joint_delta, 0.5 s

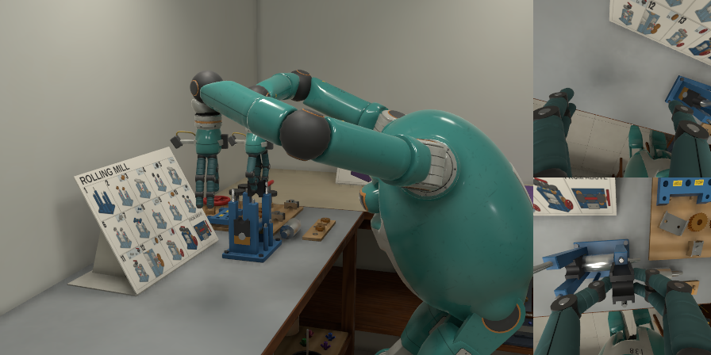R joints 132 59 -87 107 -70 88 0, 461 -95 975, 1 -4 -100, -26 -96 4, 22, tips 0 -19 144, 12 19 146, -12 20 146. L joints 122 71 -72 90 -74 102 -41, 536 230 1029, 0 0 -100, 0 -100 0, 126, tips 0 75 145, 12 -74 147, -12 -74 147. Torso joints 392. Base. Camera 313 1592 1369, 7 -97 -22, -100 -7 -1

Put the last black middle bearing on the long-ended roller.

R469493488517467470515485t500523490i500481493m500482494 B500500500
